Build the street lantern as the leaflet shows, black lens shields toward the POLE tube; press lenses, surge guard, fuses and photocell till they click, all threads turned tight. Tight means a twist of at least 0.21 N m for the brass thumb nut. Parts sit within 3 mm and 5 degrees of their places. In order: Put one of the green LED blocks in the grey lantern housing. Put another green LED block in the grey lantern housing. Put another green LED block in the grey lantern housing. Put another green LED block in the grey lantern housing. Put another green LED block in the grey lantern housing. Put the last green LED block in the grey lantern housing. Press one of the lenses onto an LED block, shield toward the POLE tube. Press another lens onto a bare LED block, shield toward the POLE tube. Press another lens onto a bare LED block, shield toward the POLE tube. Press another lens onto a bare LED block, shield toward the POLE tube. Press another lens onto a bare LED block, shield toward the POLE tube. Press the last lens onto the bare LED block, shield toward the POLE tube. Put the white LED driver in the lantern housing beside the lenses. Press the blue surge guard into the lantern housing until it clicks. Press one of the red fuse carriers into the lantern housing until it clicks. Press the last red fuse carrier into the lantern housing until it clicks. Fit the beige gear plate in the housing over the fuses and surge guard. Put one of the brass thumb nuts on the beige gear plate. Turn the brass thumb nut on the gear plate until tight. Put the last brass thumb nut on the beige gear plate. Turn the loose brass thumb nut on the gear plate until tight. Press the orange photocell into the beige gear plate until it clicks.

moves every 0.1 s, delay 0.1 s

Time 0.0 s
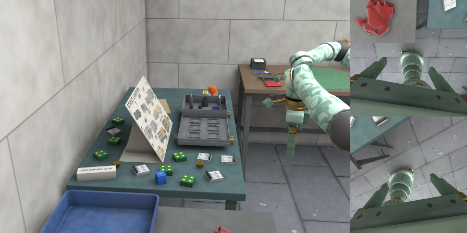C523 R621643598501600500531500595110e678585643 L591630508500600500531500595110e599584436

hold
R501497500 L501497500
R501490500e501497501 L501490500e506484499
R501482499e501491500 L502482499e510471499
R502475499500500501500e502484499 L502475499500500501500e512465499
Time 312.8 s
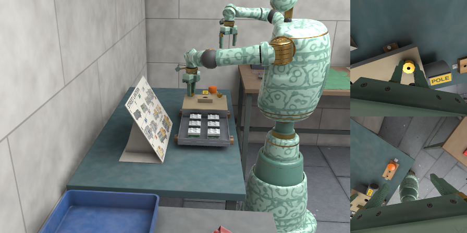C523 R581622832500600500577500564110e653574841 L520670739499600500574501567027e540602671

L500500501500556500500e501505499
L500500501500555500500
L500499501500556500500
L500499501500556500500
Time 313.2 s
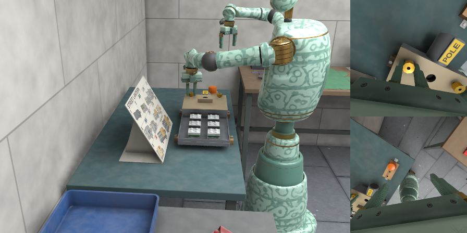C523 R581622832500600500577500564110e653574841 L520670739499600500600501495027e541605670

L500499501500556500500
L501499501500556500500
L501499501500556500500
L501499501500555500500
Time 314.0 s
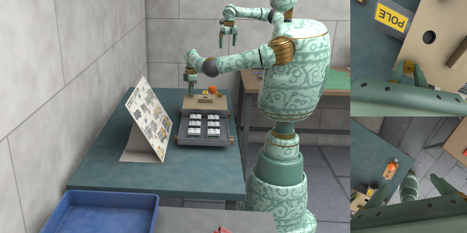C523 R581622832500600500577500564110e653574841 L520670739500600500492500400027e543612670

L501499501500556500500
L501499501500557500500e502503500
L501499501500555501500
L500499500500555501500
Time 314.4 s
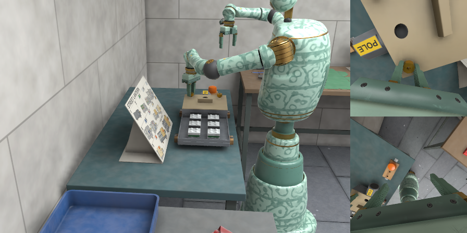C523 R581622832500600500577500564110e653574841 L520670739500600500424500436027e543614670

L500499500500553500500
L501499500500537500500
hold
hold
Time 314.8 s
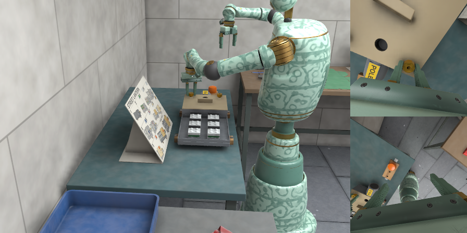C523 R581622833500600500577500564110e653574841 L520670740500600500401500488029e544615671

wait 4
L501499498
hold
hold
hold
L501499498500501500511
hold
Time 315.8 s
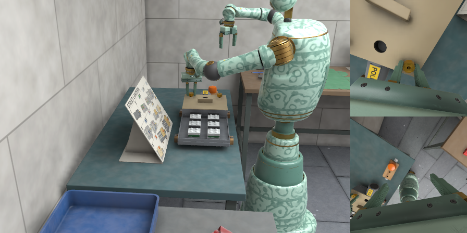C523 R581622833500600500577500564110e653574841 L520670740500600500401500489029e544615670

hold
hold
R498506498500503500466 L500493501
R493518494500509500500 L500481500
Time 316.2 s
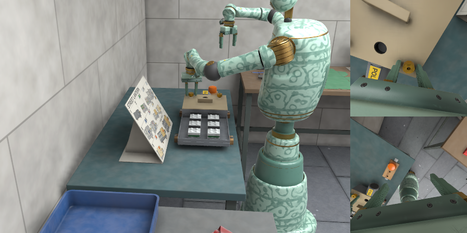C523 R581622832500600500577500564110e652575841 L520670739500600500401500490040e544615670

R487530489500514500500 L500469493500497500500
R483540485500517500500 L498463481500492500500
R481545483500518500500 L497464468500487500500
R480547482499518501500 L497468457500485499500
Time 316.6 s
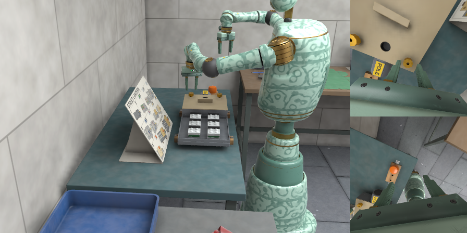C523 R576636828501600500588499547076e645579841 L520657734499600501401499483040e540607662

R480547483499517501500 L497473452499484499500
R481546483500517501500 L496477450499485499500
R480547483500517501500 L496479449499485499500
R480547483500518501500 L496480449500485499500
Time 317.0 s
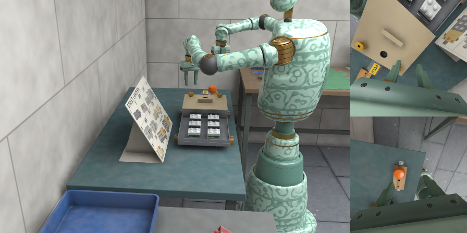C523 R568656821500600500597500524076e634586839 L518647715499600501407500462040e538600643

R481545484500517500500 L497480449500484500500
R483542485500517500500 L496480448499484500500
R486534488500514501500 L496481448499485499500
R491522492500510501500 L496482448499485499500
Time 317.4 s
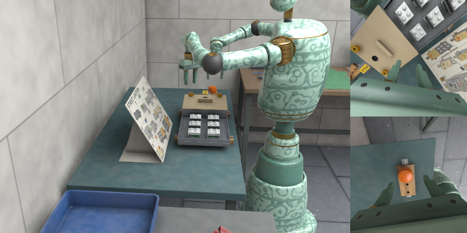C523 R560674814501600500600499500076e624595835 L517638694499600501418500443040e541594624

R495511496500507501500 L496482447499485499500
L497483448499485499500
L497483447500484500500
L496484447500484500500
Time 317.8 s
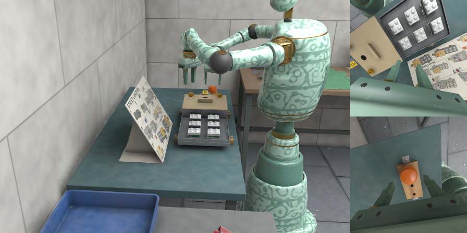C523 R558678813500600500600500492076e622597834 L516631673500600500432500427040e549589607

L496484449500484499500
L496484449499484499500
L497486455499484500500
L497490466499487500500
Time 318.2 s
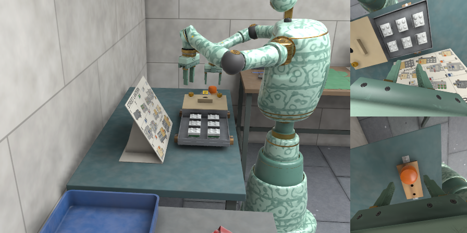C523 R558678813500600500600500492076e622597834 L514625652500600501450501413040e559586595

L498494479499491500500
R500500500 L499497491
L500499498500499500500
hold
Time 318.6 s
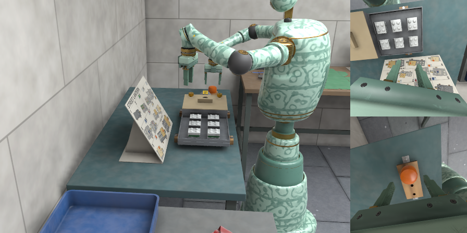C523 R558678813500600500600500492076e622597834 L513623644500600500460500408040e561585593

hold
hold
L501500501
L500500502
hold
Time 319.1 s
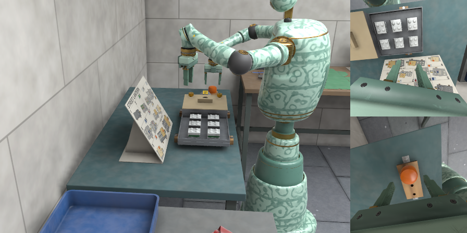C523 R558678813500600500600500492076e622597834 L513623644500600500460500408040e561585593

hold
hold
R501509501
R502518502
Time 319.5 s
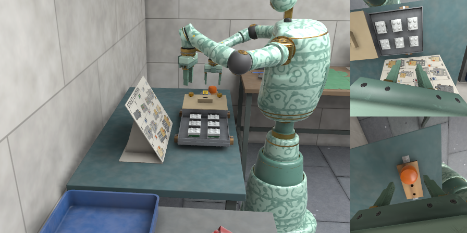C523 R558678813500600500600500492076e622598834 L513623645500600500460500408040e561585593

R502522502
R501520502
R501516501
R501511500
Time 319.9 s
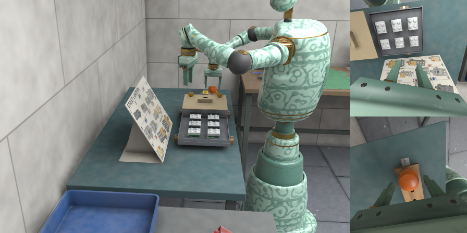C523 R559687814500600500600500492076e621602833 L513623645500600500460500408040e561585593

R500505500
hold
hold
R501499500500500500460
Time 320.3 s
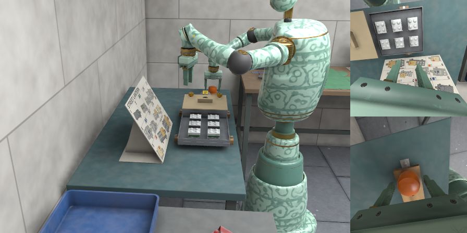C523 R559689814500600500600500492076e621603833 L513623645500600500460500408040e561585593

R501499500500500500460
R500500500500500500460
R500500499500500500490
R500500499500500500490
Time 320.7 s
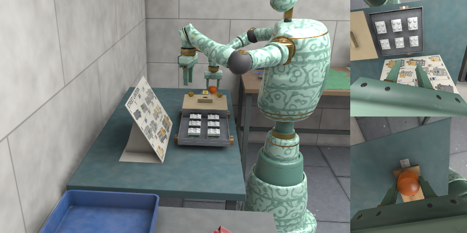C523 R559689814500600500600500492053e621603833 L513623645500600500460500408040e561585593

R500500500500500500490
hold
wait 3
R501486500
R501470500
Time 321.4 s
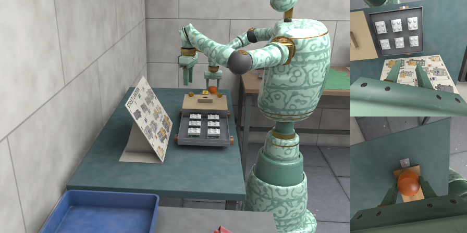C523 R559688814500600500600500492053e621602833 L513623645500600500460500408040e561585593

R500454499
R500448496
R496452481
R492462464
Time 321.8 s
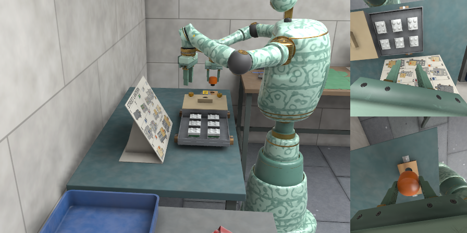C523 R558669811500600500600500492053e623593835 L513623645500600500460500408040e561585593

R489472451e476485489
R488479447
R488484445
R488486444 L501499500
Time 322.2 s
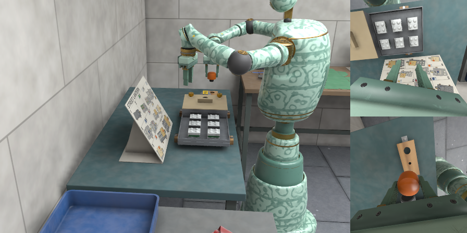C523 R553659790500600501600500492053e612588829 L513623645500600500460500408040e561585593

R487488443
R487490444
R487492443
R488494443
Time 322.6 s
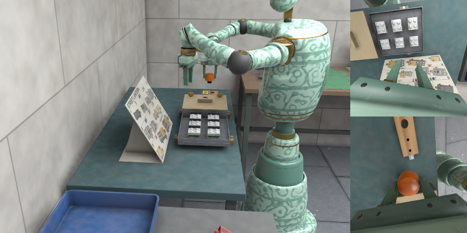C523 R548655766500600501600500492053e597587817 L513623645500600500460500408040e561585593

R488496444
R488499444
R488504445
R489510451
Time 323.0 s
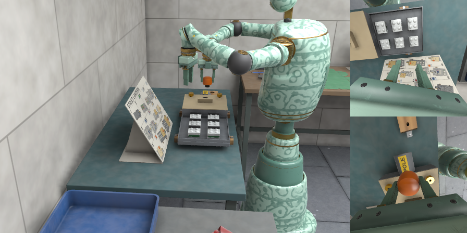C523 R543655743500600501600500492053e585588800 L513623645500600500460500408040e561585593

R493516467
R497518485
R499512497
hold
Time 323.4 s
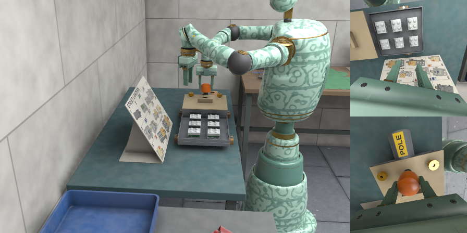C523 R541661734500600500600500492053e582592791 L513623645500600500460500408040e561585593

R500500501
R501500500
hold
hold
hold
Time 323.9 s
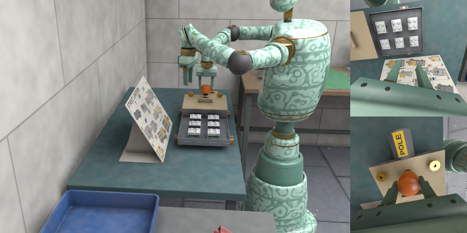C523 R541661734500600500600500492053e582592792 L513623645500600500460500408040e561585593

hold
R500502503500500499500
R500504505
R500504504
R500503501
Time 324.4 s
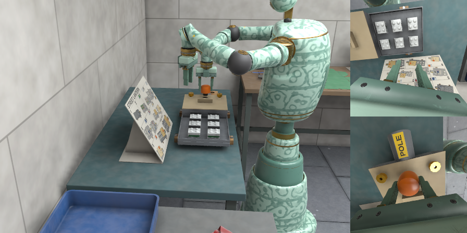C523 R541662735501600500600499492053e582593792 L513623645500600500460500408040e561585593

R500503500
R500503500
R500503500
R501503500
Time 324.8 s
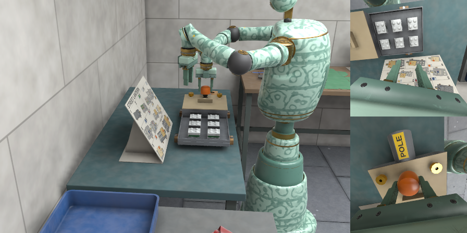C523 R540664735501600500600499492053e582594792 L513623645500600500460500408040e561585593

R501502500
R501503500
R500506500
R500509500
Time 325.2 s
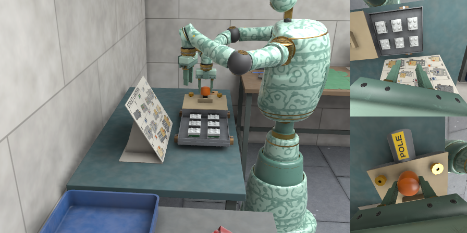C523 R541666735500600500600500492053e582595792 L513623645500600500460500408040e561585593

R501510500
R501511500
R501513500
R501513500
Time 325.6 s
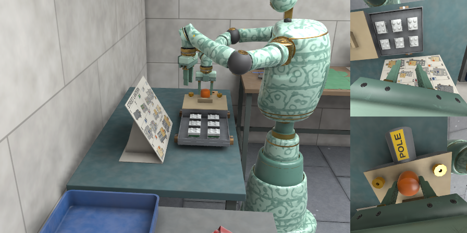C523 R541669735500600500600500492053e582597791 L513623645500600500460500408040e561585593

R501513500
hold
R500505500
R500502500
R500499500
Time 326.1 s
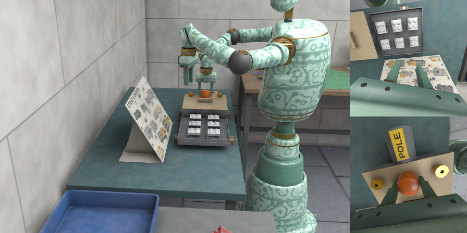C523 R541670735500600500600500492053e582597791 L514623645500600500460500408040e561585593

R500497500
hold
hold
R500497500500500500515
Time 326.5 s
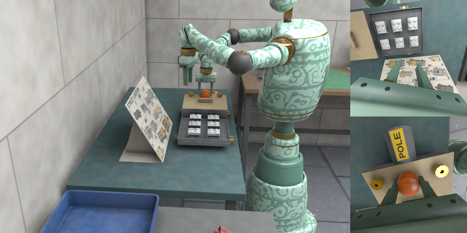C523 R541670735500600500600500492053e582597791 L513623645500600500460500408040e561585593

hold
R501497500
hold
R501492500
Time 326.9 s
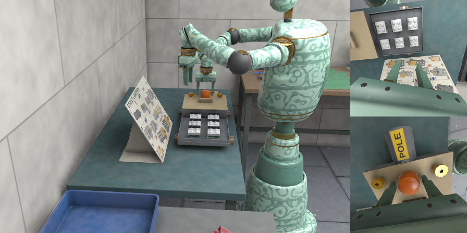C523 R541669735500600500600500492068e582597791 L513623645500600500460500408040e561585593

R501479500e500491502
R503467506500502500500
R508461516500507499500
R513461529500511499500
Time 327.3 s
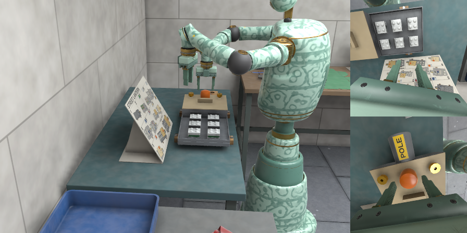C523 R542658738500600500599500488068e584590795 L513623644500600500460500408040e561585593

R518467541500514500500
R521475548500515500500
R523478551500516500500
R523480552500515499500
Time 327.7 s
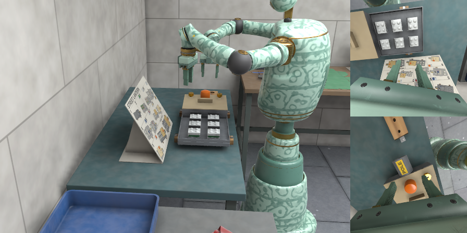C523 R549646756500600500594500467068e594583813 L513623645500600500460500408040e561585593

R523481552500515499500
R523483552501515499500
R523484553501515499500
R524484554500515499500
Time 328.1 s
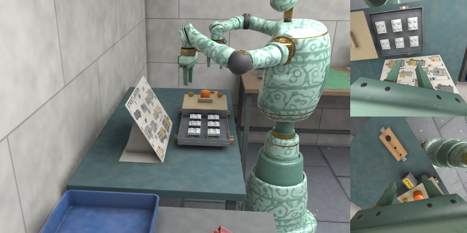C523 R558638778500600500586500448068e610579828 L513623645500600501460500408040e561585593

R524484554500515500500
R524484554500515500500
R523485553501515499500
R523486554501515499500
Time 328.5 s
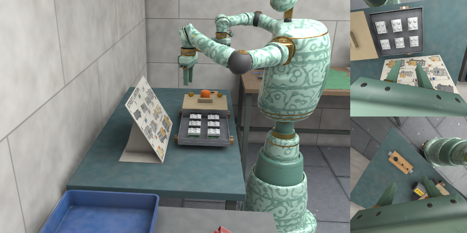C523 R568632800500600500573500431068e630577837 L513623645500600500460500408040e561585593

R523486554500515500500
R523486553500516500540
R524486554500517499540
R521488548501516499540
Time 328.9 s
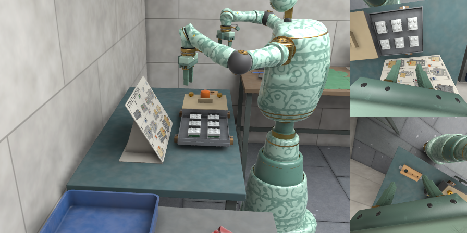C523 R577626822500600499555500417101e647578841 L513623645500600500460500408040e561585593

R516491537501514499500
R510495524501510500500
R505498511
hold
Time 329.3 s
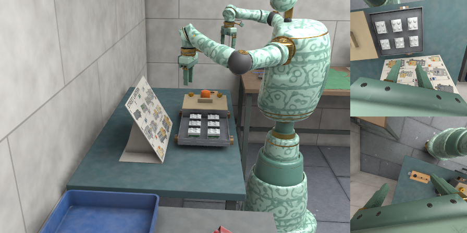C523 R582623833500600500543500410109e653578842 L513623645500600500460500408040e561585593

hold
hold
L500500500500500500540
L501500500500500500540
L501500500500500500540
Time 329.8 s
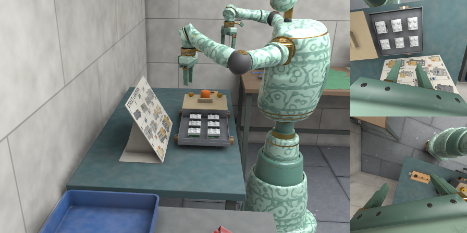C523 R582623833500600500543500410109e653578842 L513623645500600500460500408064e561585593

L500499500500500500531
L500499500
hold
hold
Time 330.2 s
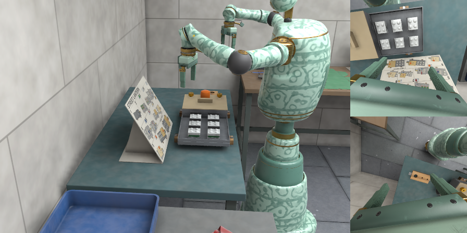C523 R582623833500600500543500410109e653578842 L513623645500600500460500408110e561585593

hold
hold
hold
hold
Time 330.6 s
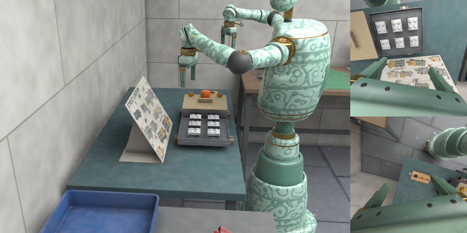C523 R582623833500600500543500410109e653578842 L513623645500600500460500408110e561585593

hold
hold
hold
hold
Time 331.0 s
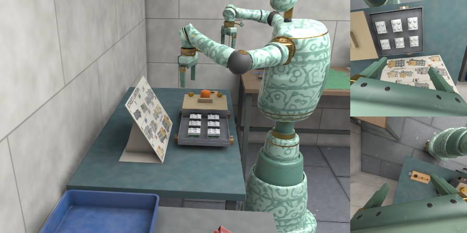C523 R582623833500600500543500410109e653578842 L513623645500600500460500408110e561585593

done
